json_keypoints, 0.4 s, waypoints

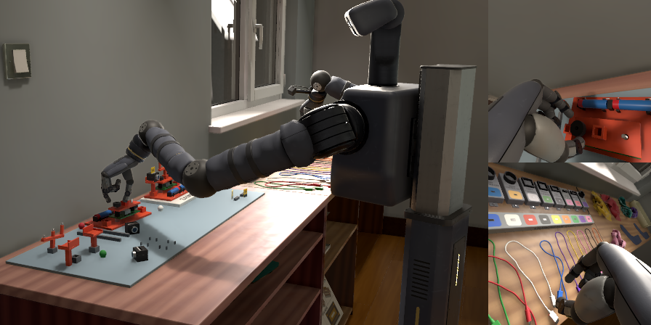R 572 -498 211, -4 -8 -100, 81 -59 1, 13, tips 15 27 124, 15 66 126, 7 44 74, -10 40 66, -22 39 60. L 727 279 86, 0 -1 -100, -70 -72 0, 18, tips 15 -24 124, 16 -71 126, 6 -43 74, -9 -39 64, -21 -38 58. Base. Camera -587 1343 551, 61 -77 -21, -78 -62 2
{"right": {"points": [577.2, -488.4, 330.7, 559.0, -488.4, 211.0, 585.3, -507.5, 211.4], "thumb": [14.8, 27.4, 124.5], "index": [15.1, 66.2, 125.8], "middle": [6.6, 43.6, 73.9], "ring": [-10.1, 40.2, 65.8], "little": [-21.5, 38.7, 59.8]}, "left": {"points": [726.1, 280.3, 206.0, 713.3, 265.8, 86.1, 739.9, 293.1, 86.0], "thumb": [15.2, -23.6, 124.4], "index": [15.7, -70.6, 125.9], "middle": [6.3, -43.0, 73.6], "ring": [-9.5, -39.4, 63.8], "little": [-21.3, -38.4, 58.2]}, "base": [0.0, 0.0, 0.000]}

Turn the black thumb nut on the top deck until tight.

{"right": {"points": [577.4, -488.7, 330.4, 559.4, -488.8, 210.7, 585.3, -507.6, 211.1], "thumb": [14.7, 27.2, 124.4], "index": [15.1, 66.4, 125.8], "middle": [6.5, 43.5, 73.8], "ring": [-10.2, 40.3, 65.8], "little": [-21.3, 38.6, 59.8]}, "left": {"points": [726.6, 278.6, 195.3, 716.7, 262.2, 75.3, 736.1, 295.4, 75.3], "thumb": [15.3, -23.0, 124.5], "index": [15.6, -70.5, 125.8], "middle": [6.7, -43.1, 74.2], "ring": [-9.5, -40.4, 65.3], "little": [-21.3, -38.5, 59.6]}}
